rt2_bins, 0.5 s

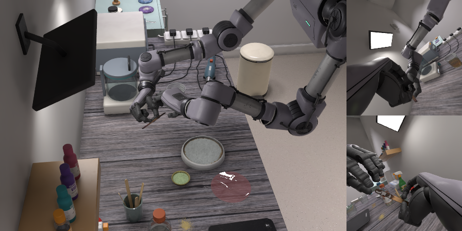R 577 65 212, -37 77 -51, 81 54 22, 0, tips 16 34 109, 21 54 109, 5 45 64, -12 42 57, -28 40 52. L 521 84 287, 38 -39 -84, -36 77 -53, 29, tips 15 -25 124, 22 -69 125, 5 -69 125, -13 -69 122, -33 -70 109. Base. Camera 605 1150 1154, -7 -76 -64, -99 10 -1

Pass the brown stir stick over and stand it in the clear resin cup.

0 128 128 128 128 128 128 255 128 128 128 128 128 128 128 128 128 128 128 128 128 128 128 139 124 114 127 127 128 193 128 127 128 128 130 128 128 130 128 128 130 128 128 130 128 128 128 128
